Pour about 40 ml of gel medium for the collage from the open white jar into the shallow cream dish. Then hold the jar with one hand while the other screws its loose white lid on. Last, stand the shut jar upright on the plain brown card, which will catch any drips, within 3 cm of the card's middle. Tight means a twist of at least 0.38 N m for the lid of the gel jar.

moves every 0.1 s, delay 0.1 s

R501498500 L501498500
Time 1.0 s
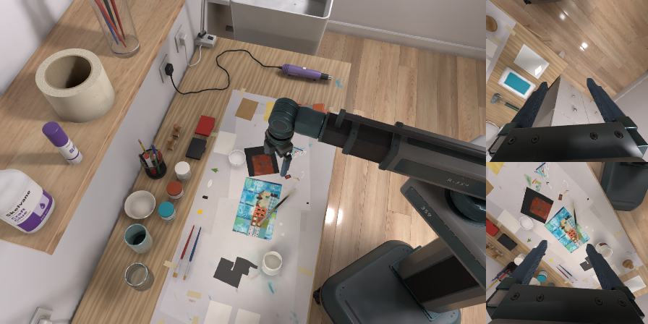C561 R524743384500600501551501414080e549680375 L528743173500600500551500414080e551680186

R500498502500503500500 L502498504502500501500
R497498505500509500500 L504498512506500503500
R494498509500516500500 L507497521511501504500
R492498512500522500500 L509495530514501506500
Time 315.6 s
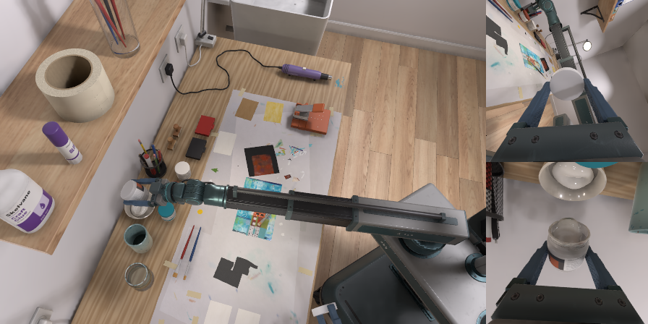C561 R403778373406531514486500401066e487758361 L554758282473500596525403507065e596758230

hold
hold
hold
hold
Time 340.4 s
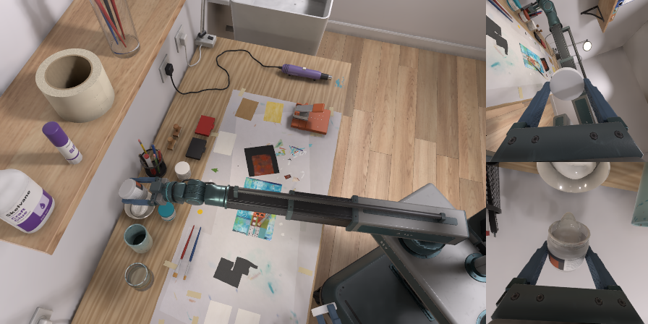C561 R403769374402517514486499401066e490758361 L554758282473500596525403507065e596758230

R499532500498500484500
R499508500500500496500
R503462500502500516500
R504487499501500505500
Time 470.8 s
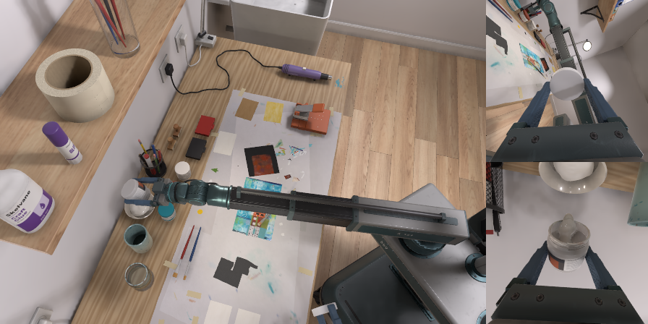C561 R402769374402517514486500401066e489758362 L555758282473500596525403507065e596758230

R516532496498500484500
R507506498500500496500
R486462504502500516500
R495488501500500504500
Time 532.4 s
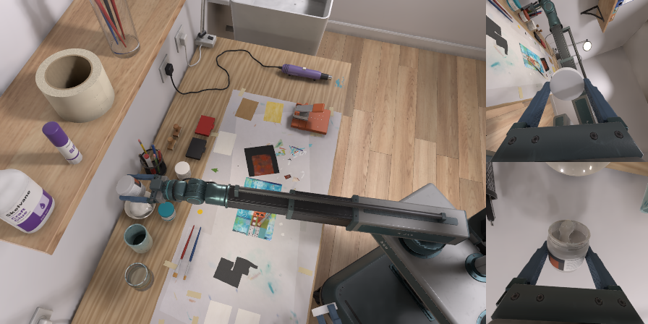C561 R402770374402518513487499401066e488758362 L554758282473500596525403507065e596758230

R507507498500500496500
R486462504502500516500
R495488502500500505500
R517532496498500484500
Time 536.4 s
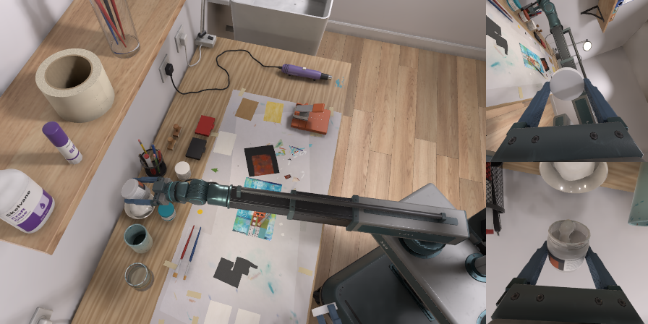C561 R402769374402517513487500401066e489758362 L554758282473500596525403507065e596758230

R517532496498500484500
R507507498500500496500
R486462504502500516500
R495488502501500505500
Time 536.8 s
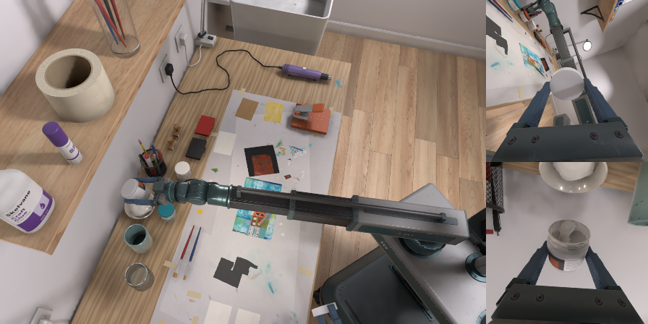C561 R402769374402517513487500401066e489758362 L554758282473500596525403507065e596758230

R517532496498500484500
R507507498499500496500
R486462504502500517500
R495488502501500505500
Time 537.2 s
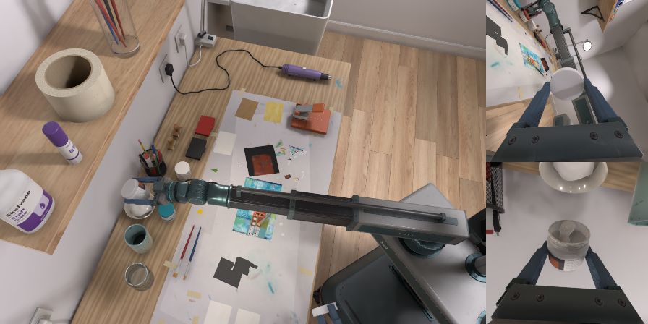C561 R402769374402517513487499401066e489758362 L554758282473500596525403507065e596758230

R517532496498500484500
R507507498499500496500
R486462504502500516500
R495488502501500505500
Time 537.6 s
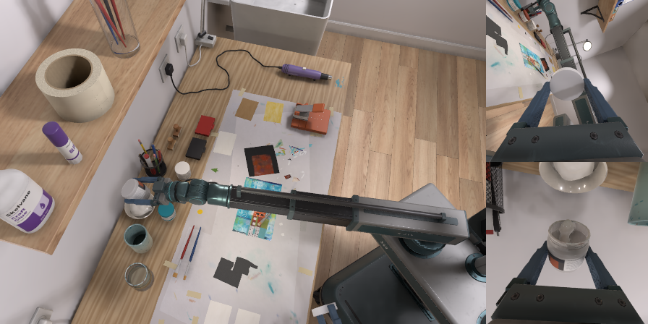C561 R402769374402517513487499401066e489758362 L554758282473500596525403507065e596758230

R517532496498500484500
R507507498500500496500
R486462504502501516500
R495488502501500505500
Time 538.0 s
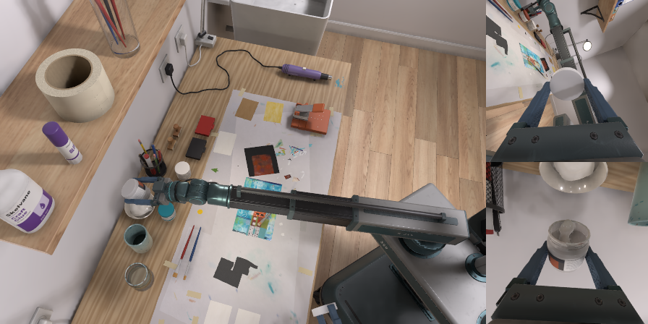C561 R402769374402517513486500401066e489758362 L554758282473500596525403507065e596758230

R517532495498500484500
R507506498499500496500
R486462504502500517500
R495488502501500505500
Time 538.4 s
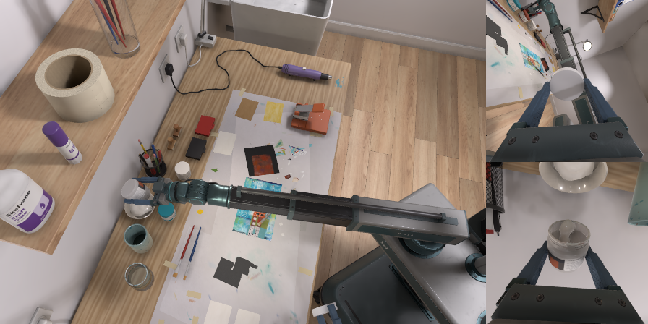C561 R402769374402517513487499401066e489758362 L554758282473500596525403507065e596758230

R516532496498500484500
R507507498499500496500
R486462504502500516500
R495488502501500505500
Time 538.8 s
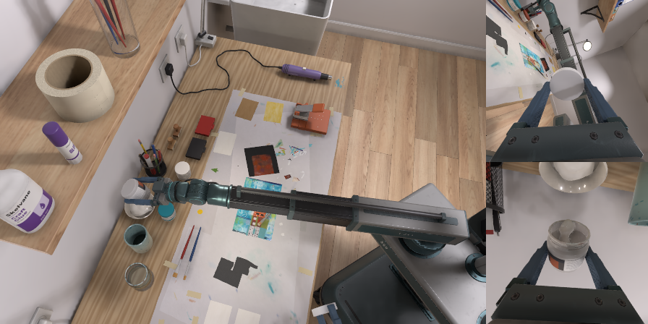C561 R402769374402517513487499401066e489758362 L554758282473500596525403507065e596758230

R517532496498500484500
R507507498499500496500
R486462504502500516500
R495488502501500505500
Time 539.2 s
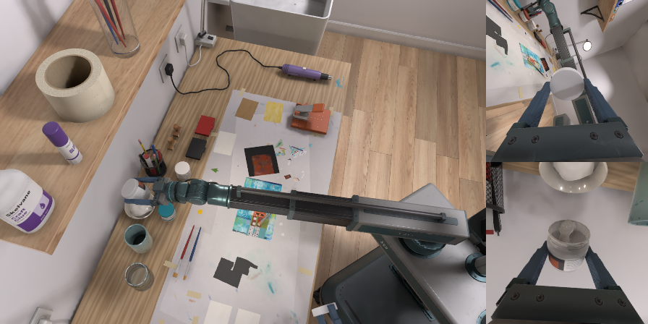C561 R402769374402517513487499401066e489758362 L554758282473500596525403507065e596758230

R517532496498500484500
R507506498500500496500
R486462504502500517500
R495488501501500505500
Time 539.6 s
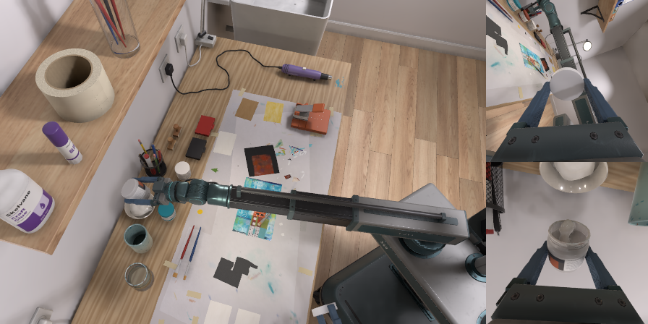C561 R402769374402517513487500401066e489758362 L554758282473500596525403507065e596758230

R517532496498500484500
R507507498499500496500
R486463504502500516500
R495488502501500505500
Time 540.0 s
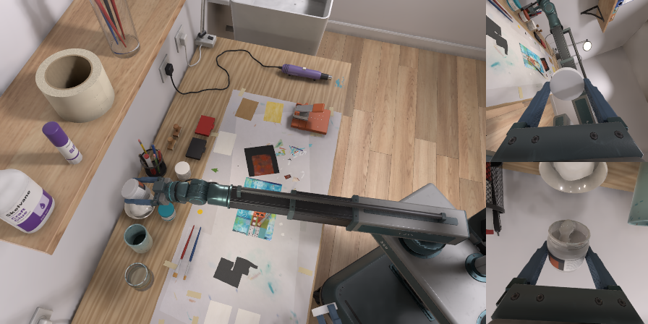C561 R402769374402517513487500401066e489758362 L554758282473500596525403507065e596758230

R516532496498500484500
R507506498499500496500
R486462504502500517500
R496488502501500505500
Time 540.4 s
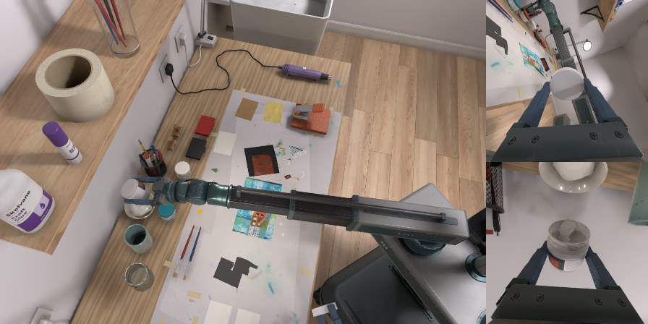C561 R402769374402517513487499401066e489758362 L554758282473500596525403507065e596758230

R517532496498500484500
R507507498500500496500
R484460504502500517500
R487476504501500510500
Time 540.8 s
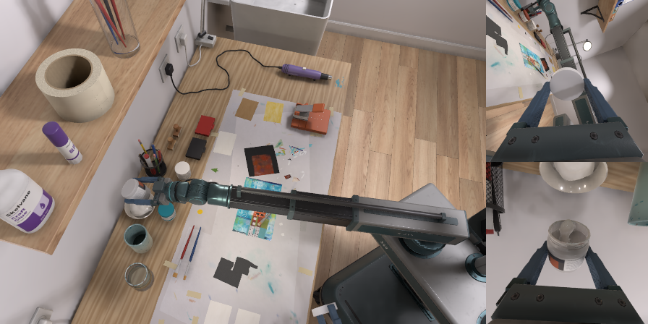C561 R402769374402516513487500401066e488758362 L554758282473500596525403507065e596758230

R506517499499500491500
R513525497499500487500
R507511498
hold
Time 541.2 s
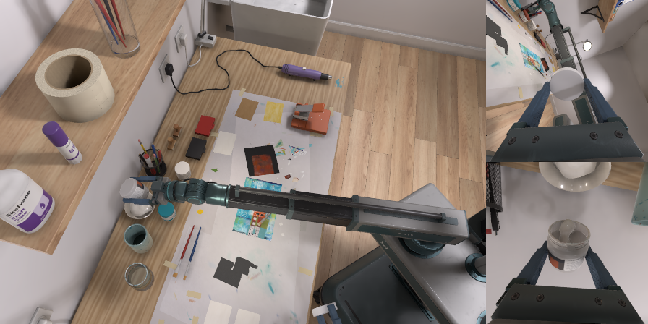C561 R404775374404526513487500401066e489758362 L554758282473500596525403507065e596758230

hold
hold
hold
hold
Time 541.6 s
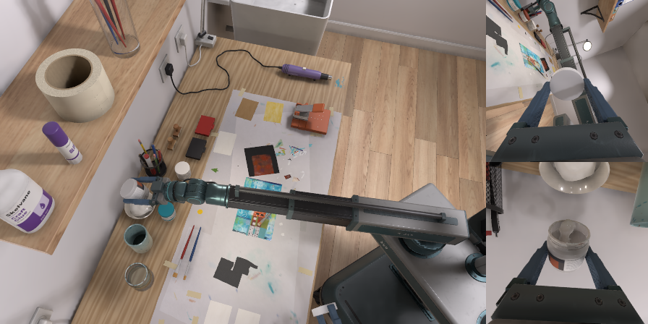C561 R403775374404526513487500401066e489758362 L554758282473500596525403507065e596758230

hold
R493474502501500511500
R488460504502501518500
R504498499500500500500
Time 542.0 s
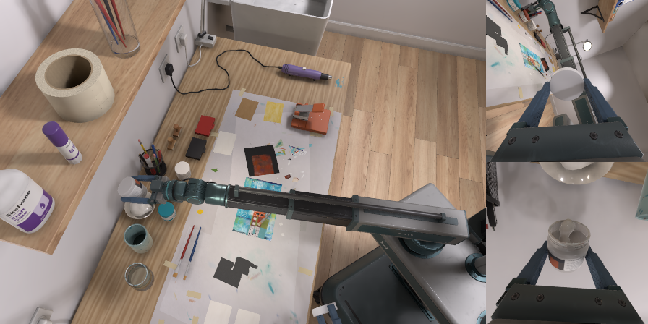C561 R401767374402514513486500401066e488758362 L554758282473500596525403507065e596758230

R521539494497500481500
R508509498499500495500
R486463504502500516500
R496488501501500505500
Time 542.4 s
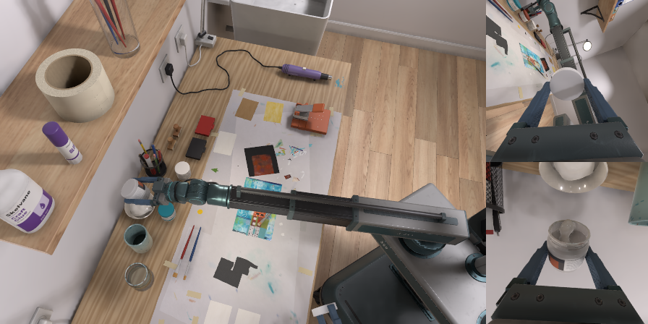C561 R402769374402517513487499401066e488758362 L554758282473500596525403507065e596758230

R517532496498500484500
R507506498500500496500
R486462504502500517500
R496488501500500505500
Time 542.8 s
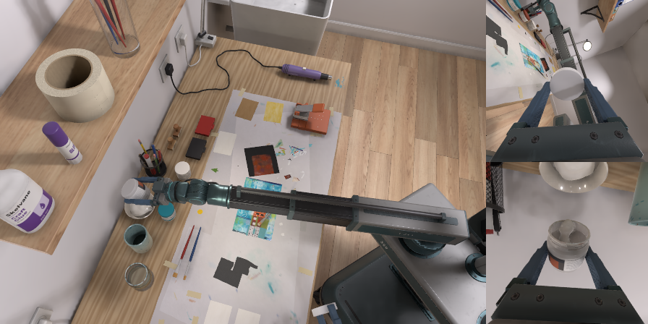C561 R402769374402517513487500401066e489758362 L554758282473500596525403507065e596758230

R517532496498500484500
R507507498500500496500
R485463504502500516500
R495488502500500505500
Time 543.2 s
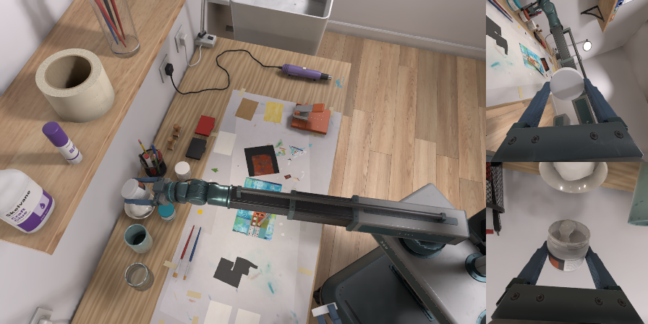C561 R402769374402517513487500401066e489758362 L554758282473500596525403507065e596758230

R517532496498500484500
R507506498500500496500
R486462504503500517500
R495488502501500505500
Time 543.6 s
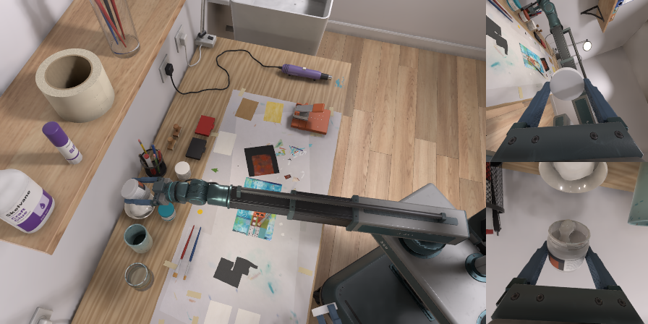C561 R402769374402517513487500401066e489758362 L554758282473500596525403507065e596758230

R517532496498500484500
R507507498499500496500
R486463504502500516500
R495488502500500505500
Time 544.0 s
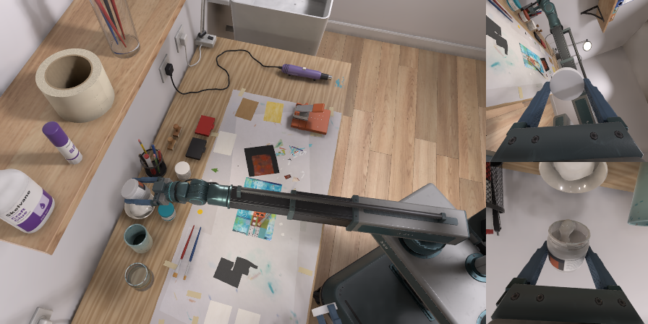C561 R402769374402517513487500401066e489758362 L554758282473500596525403507065e596758230

R517532496498500484500
R507506498500500496500
R486462504502500517500
R495488502500500505500
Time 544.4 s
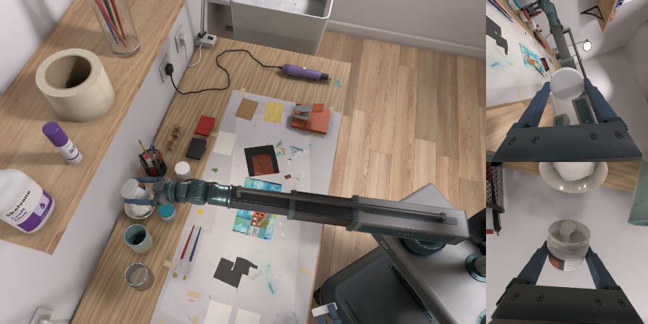C561 R402769374402517513487500401066e489758362 L554758282473500596525403507065e596758230

R516532496498500484500
R507507498500500496500
R486462504502501516500
R495488502501500505500
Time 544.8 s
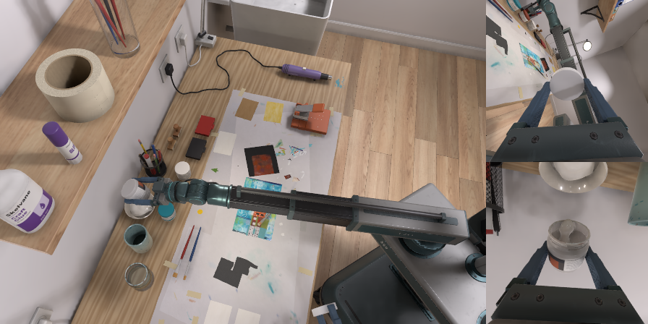C561 R402769374402517513486500401066e489758362 L554758282473500596525403507065e596758230

R516532495498500484500
R507507498499500496500
R486462504502500516500
R496488502501500505500
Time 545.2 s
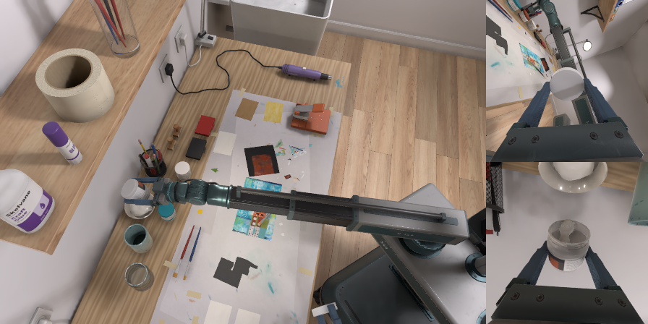C561 R402769374402517513487499401066e488758362 L554758282473500596525403507065e596758230

R517532496498500484500
R507506498499500496500
R486462504502500517500
R495488502501500505500
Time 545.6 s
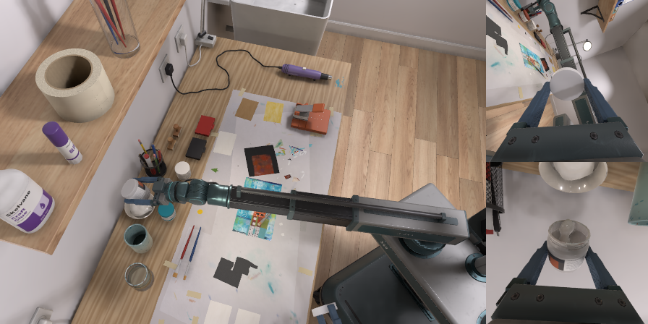C561 R402769374402517513487499401066e489758362 L554758282473500596525403507065e596758230

R517532496498500484500
R507507498500500496500
R486463504502500516500
R495488502500500505500
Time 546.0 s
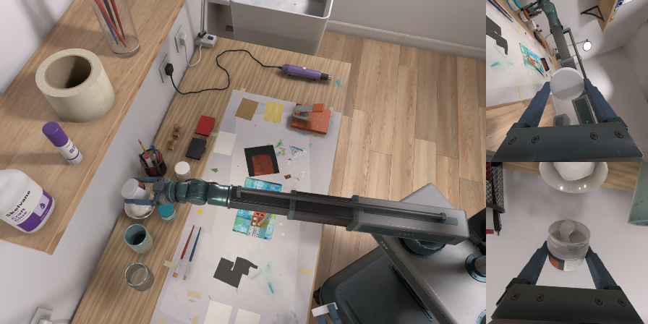C561 R402769374402517513487500401066e489758362 L554758282473500596525403507065e596758230

R516532496498500484500
R507506498500500496500
R486462504502500516500
R496488502500500505500
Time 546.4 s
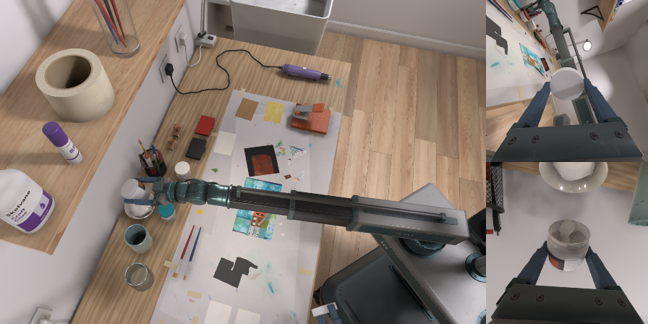C561 R402769374402517513487500401066e489758362 L554758282473500596525403507065e596758230

R517532496498500484500
R507506498500500496500
R485462504502500516500
R495488502501500505500
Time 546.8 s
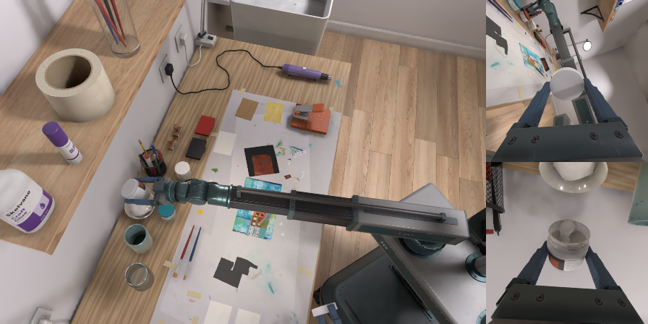C561 R402769374402517513487499401066e489758362 L554758282473500596525403507065e596758230

R517532496498500484500
R507507498499500496500
R485462504502500516500
R495488502501500505500
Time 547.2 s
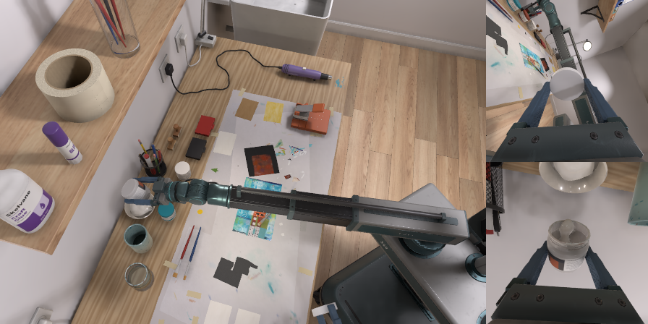C561 R402769374402517513487499401066e488758362 L554758282473500596525403507065e596758230

R517532496498500484500
R507507498499500496500
R485460504502500517500
R488476504502500510500
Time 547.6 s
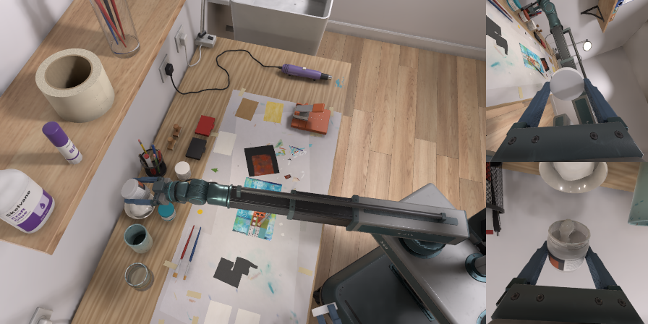C561 R402769374402516513487499401066e488758362 L554758282473500596525403507065e596758230

R506516499499500491500
R512525497498500487500
R507511498
hold
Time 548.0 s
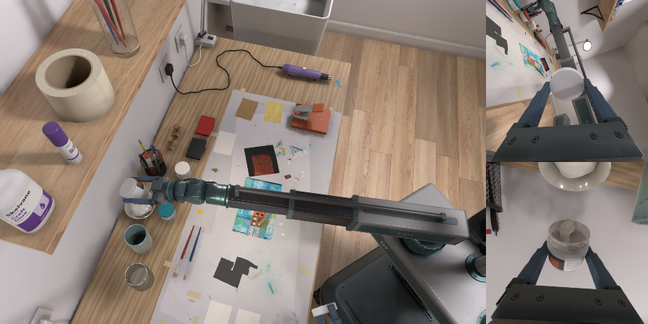C561 R404775374404526513487499401066e489758362 L554758282473500596525403507065e596758230

hold
hold
hold
hold
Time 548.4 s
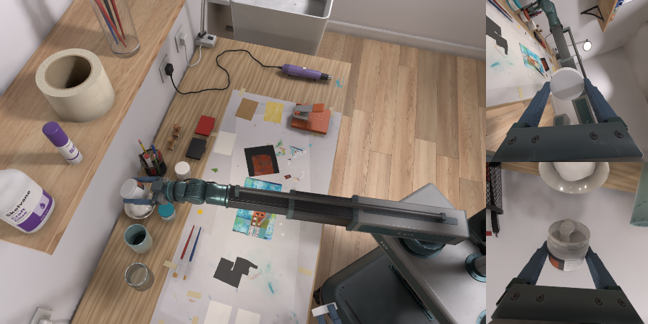C561 R403775374404526513487499401066e489758362 L554758282473500596525403507065e596758230

hold
R493474502502500511500
R489460504503501518500
R504498499500500500500
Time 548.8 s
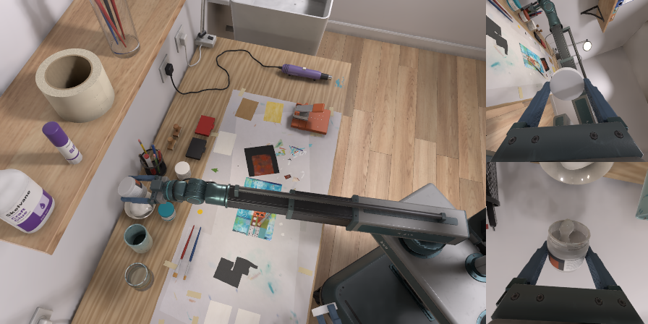C561 R401767374402514513486500401066e488758362 L554758282473500596525403507065e596758230

R521539494497500481500
R508509498499500495500
R486463504502500516500
R495488501501500505500
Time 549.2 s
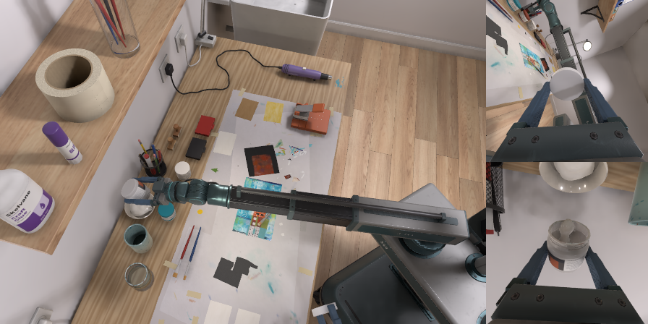C561 R402769374402517513487499401066e489758362 L554758282473500596525403507065e596758230

R517532496498500484500
R507507498500500496500
R486462504502500516500
R495488501500500505500
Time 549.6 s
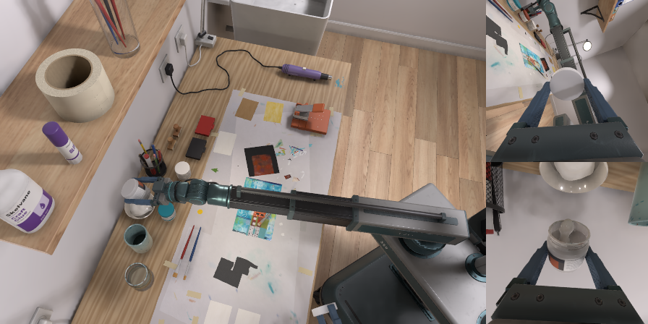C561 R402769374402517513487500401066e488758362 L554758282473500596525403507065e596758230

R517532496498500484500
R507507498500500496500
R486462504502500517500
R495488502500500505500
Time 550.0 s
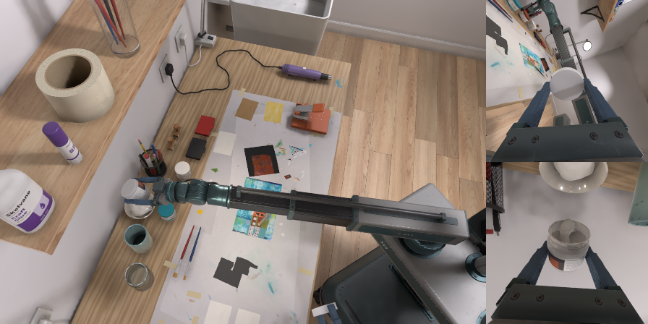C561 R402769374402517513487500401066e489758362 L554758282473500596525403507065e596758230

R517532496498500484500
R507507498500500496500
R486462504502500516500
R495488502501500505500
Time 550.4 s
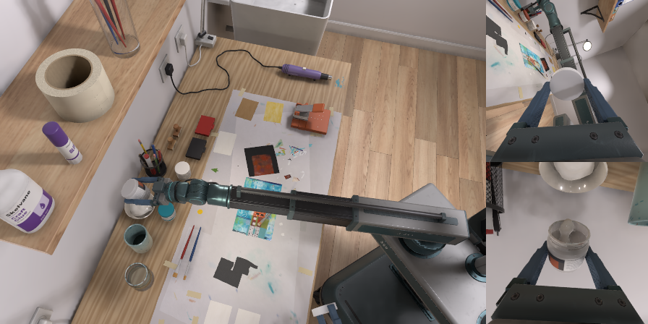C561 R402769374402517513487500401066e489758362 L554758282473500596525403507065e596758230

R517532496498500484500
R507507498499500496500
R486462504502500516500
R495488502501500505500
